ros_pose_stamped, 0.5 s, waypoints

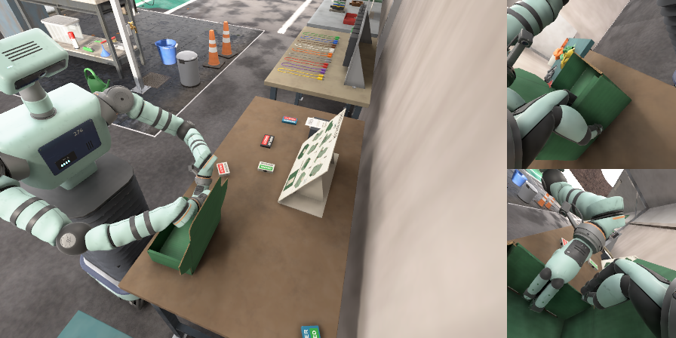R 551 147 893, 5 31 -95, 1 95 32, 0, tips 11 35 104, 18 41 105, 4 42 105. L 496 143 825, 10 -1 -99, -19 98 -3, 4, tips 13 -31 103, 17 -47 104, 3 -48 104. Base. Camera 942 -302 1695, -31 62 -72, 88 48 4
right_pose: {position: {x: 0.5515, y: 0.1473, z: 0.8932}, orientation: {x: 0.008, y: 0.987, z: 0.159, w: 0.025}}
right_gripper: {position: 0.0000}
right_thumb: {thumb_x: 0.0113, thumb_y: 0.0348, thumb_z: 0.1035}
right_index: {index_x: 0.0184, index_y: 0.0410, index_z: 0.1052}
right_middle: {middle_x: 0.0037, middle_y: 0.0421, middle_z: 0.1049}
left_pose: {position: {x: 0.4959, y: 0.1427, z: 0.8249}, orientation: {x: -0.095, y: 0.994, z: -0.012, w: 0.050}}
left_gripper: {position: 0.0044}
left_thumb: {thumb_x: 0.0131, thumb_y: -0.0307, thumb_z: 0.1027}
left_index: {index_x: 0.0173, index_y: -0.0472, index_z: 0.1042}
left_middle: {middle_x: 0.0034, middle_y: -0.0481, middle_z: 0.1041}
base: {forward: 0.0000, left: 0.0000, turn_left: 0.000}

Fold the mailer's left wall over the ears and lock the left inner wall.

right_pose: {position: {x: 0.5515, y: 0.1456, z: 0.8735}, orientation: {x: 0.009, y: 0.987, z: 0.159, w: 0.025}}
right_thumb: {thumb_x: 0.0123, thumb_y: 0.0372, thumb_z: 0.1030}
right_index: {index_x: 0.0183, index_y: 0.0391, index_z: 0.1047}
right_middle: {middle_x: 0.0038, middle_y: 0.0422, middle_z: 0.1047}
left_pose: {position: {x: 0.4954, y: 0.1427, z: 0.8180}, orientation: {x: -0.100, y: 0.994, z: -0.008, w: 0.048}}
left_gripper: {position: 0.0039}
left_thumb: {thumb_x: 0.0129, thumb_y: -0.0315, thumb_z: 0.1030}
left_index: {index_x: 0.0178, index_y: -0.0460, index_z: 0.1045}
left_middle: {middle_x: 0.0037, middle_y: -0.0478, middle_z: 0.1044}
base: {forward: 0.0001, left: -0.0002, turn_left: 0.000}
